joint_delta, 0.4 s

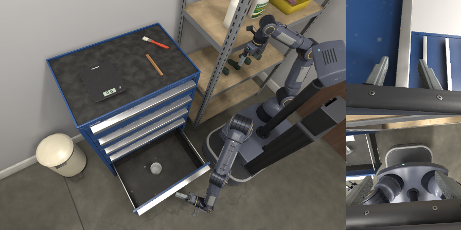R joints -50 25 12 59 -16 114 58, 306 41 997, 0 0 -100, 0 -100 0, 110. L joints 120 100 -3 42 -73 -97 -67, -40 663 328, 77 64 0, 0 0 100, 52. Torso joints 219. Camera -128 889 1795, 38 -32 -87, -53 -84 8

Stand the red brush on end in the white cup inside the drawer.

R500500500499500501500500 L504411520510512580584500
